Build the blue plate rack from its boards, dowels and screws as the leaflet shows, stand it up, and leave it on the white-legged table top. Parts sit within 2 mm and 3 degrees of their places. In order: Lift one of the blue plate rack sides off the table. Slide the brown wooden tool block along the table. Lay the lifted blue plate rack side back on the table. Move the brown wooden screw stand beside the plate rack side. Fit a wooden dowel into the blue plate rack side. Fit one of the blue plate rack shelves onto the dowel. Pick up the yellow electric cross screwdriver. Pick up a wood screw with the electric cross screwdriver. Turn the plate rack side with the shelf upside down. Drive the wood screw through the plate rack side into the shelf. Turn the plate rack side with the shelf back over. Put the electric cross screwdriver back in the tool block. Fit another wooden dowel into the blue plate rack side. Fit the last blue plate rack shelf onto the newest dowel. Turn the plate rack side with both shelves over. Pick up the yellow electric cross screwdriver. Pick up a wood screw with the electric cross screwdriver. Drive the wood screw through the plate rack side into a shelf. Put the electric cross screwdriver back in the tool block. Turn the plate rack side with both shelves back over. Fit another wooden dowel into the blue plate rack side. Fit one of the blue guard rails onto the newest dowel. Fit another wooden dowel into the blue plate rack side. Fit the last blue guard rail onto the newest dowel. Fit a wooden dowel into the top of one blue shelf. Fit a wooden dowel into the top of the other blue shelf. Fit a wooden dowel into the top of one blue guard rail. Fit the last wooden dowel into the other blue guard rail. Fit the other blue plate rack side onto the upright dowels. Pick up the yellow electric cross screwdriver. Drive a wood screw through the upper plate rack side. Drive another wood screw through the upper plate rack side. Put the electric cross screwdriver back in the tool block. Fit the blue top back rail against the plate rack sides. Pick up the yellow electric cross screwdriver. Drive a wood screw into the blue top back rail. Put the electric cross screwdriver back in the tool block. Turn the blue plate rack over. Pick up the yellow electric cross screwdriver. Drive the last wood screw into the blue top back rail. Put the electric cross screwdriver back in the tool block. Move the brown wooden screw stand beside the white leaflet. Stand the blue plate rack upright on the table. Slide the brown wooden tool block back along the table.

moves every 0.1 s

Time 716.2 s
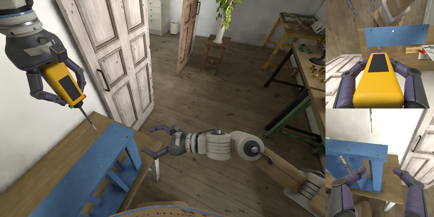C548 R489610310411536528530500595064t500459646i500540646e598600264 L442558314502600499456500410035t500525645i500474646e406483270

R500501499e496505498 L501500499e496514512
R500505499e491513494 L500505499e494524517
R500509499e489518492 L499508499e497521511
R500506499e490514493 L500505498e501511504
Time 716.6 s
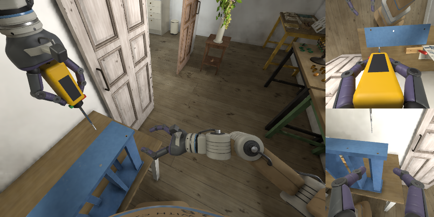C548 R489610310411537528530500595064t500459646i500540646e595602261 L442558314502600499456500410035t500525645i500474646e403488274

Re493507496 Le502503502
hold
hold
hold
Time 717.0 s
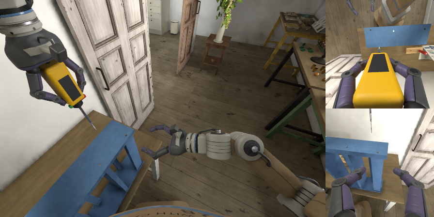C548 R489610310411536528530500595064t500459646i500540646e594603260 L442558314502600499456500410035t500525645i500474646e403488275

R499501499 L501496499
R496512498500501500500 L504485499e511488493
R492525497500503501500 L509473498e522478486
R489536497501505501500 L518466497e534473482
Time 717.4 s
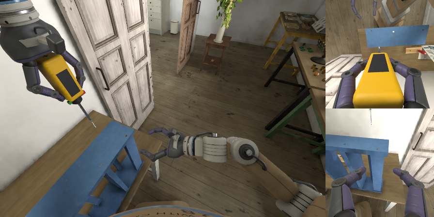C548 R488614309411536528531500595064t500459646i500540646e592605256 L443554314502600498456500410035t500525645i500474646e408483271

R487543497501506501500 L526469498e540477484
R486548497501506501500 L531492500e529490496
R486547498500506500500 L531521500e512506514
R487541499500506500500 L527537500e502516523
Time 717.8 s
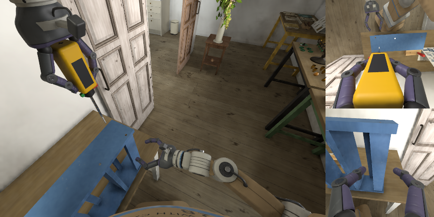C548 R480635310413535536539500592065t500459646i500540646e583610247 L455550314501600499456499410035t500525645i500474646e419479270

R488533499501505500500 L524539500e502519525
R494517498 L523532499
R499504497500501500500 L521522497
L514511497
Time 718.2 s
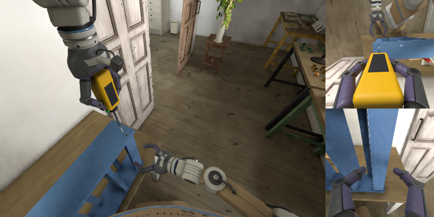C548 R478644309415534540542500591065t500459646i500540646e579611243 L466564314502600498456499410035t500525645i500474646e422485278

hold
hold
hold
hold
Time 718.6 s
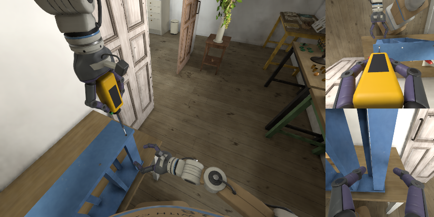C548 R478644309415534540543500590065t500459646i500540646e579611244 L466565314502600499456500410035t500525645i500474646e422486279

hold
R500499499
R499499500 L500499498
L499499499
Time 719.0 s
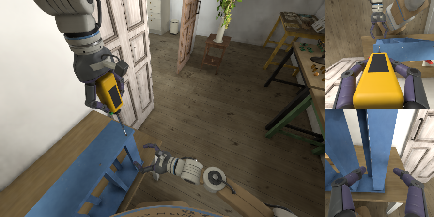C548 R477644309415534540543500590065t500459646i500540646e578611244 L466566314502600499456500410035t500525645i500474646e421486279

L499498499
hold
hold
R493502502
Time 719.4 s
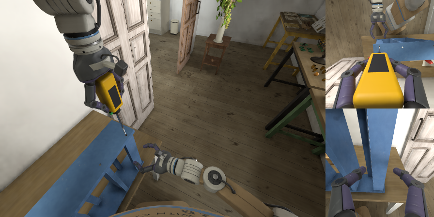C548 R477644309415534540543500590065t500459646i500540646e578611244 L466566314502600499456500410035t500525645i500474646e421486279

R485505506
R483505507
R486504506
R488504504
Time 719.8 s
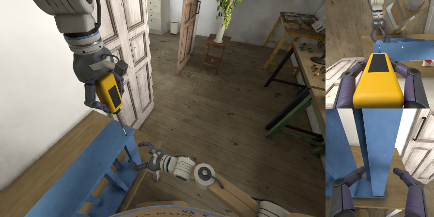C548 R470647313415534540542500591065t500459646i500540646e572611247 L466566314502600499456500410035t500525645i500474646e422486279

R490503503
R495501502
R499499500
hold
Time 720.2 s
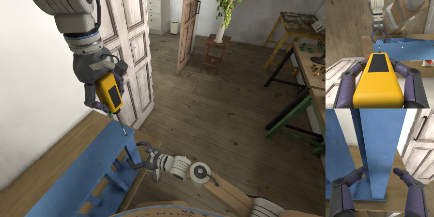C548 R468648314415534540543500591065t500459646i500540646e569610249 L466566314502600499456500410035t500525645i500474646e421486279

hold
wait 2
Rt500505500i500495500
hold
Rt500505500i500495500
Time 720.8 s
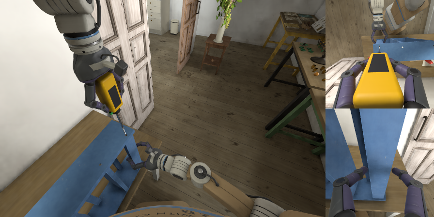C548 R468648314415534540543500590057t500463646i500537646e569610249 L466566314502600499456500410035t500525645i500474646e421486279

Rt500505500i500495500
Rt500505500i500495500
Rt500504500i500495500
Rt500504500i500495500
Rt500501500i500499500
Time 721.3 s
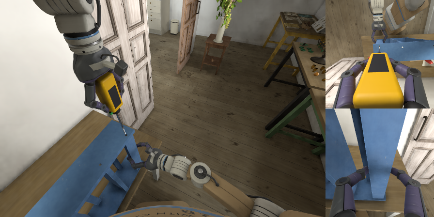C548 R468648314415534540543500590046t500468646i500531646e569610249 L466566314502600499456500410035t500525645i500474646e421486279

Rt500504499i500493498
Rt500509498i500486497
Rt500511498i500483496
hold
Rt500512497i500484496
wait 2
L502499498
L503501497
hold
